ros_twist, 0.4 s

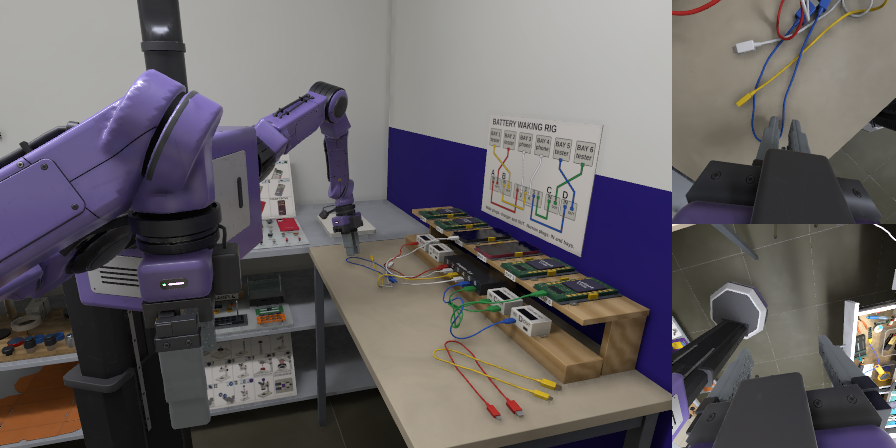R 279 -359 315, 0 0 -100, 42 -91 0, 94. L 231 653 45, 22 -13 -97, -51 -86 0, 17. Base. Camera 479 -655 556, -22 93 -30, 97 22 -1

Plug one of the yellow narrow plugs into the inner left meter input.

right_twist: {linear: {x: 0.000, y: 0.000, z: 0.000}, angular: {x: 0.00, y: 0.00, z: 0.00}}
right_gripper: {position: 0.094}
left_twist: {linear: {x: -0.001, y: 0.000, z: -0.038}, angular: {x: -0.01, y: 0.01, z: -0.02}}
left_gripper: {position: 0.017}
cmd_vel: {linear: {x: 0.000, y: 0.000}, angular: {z: 0.000}}
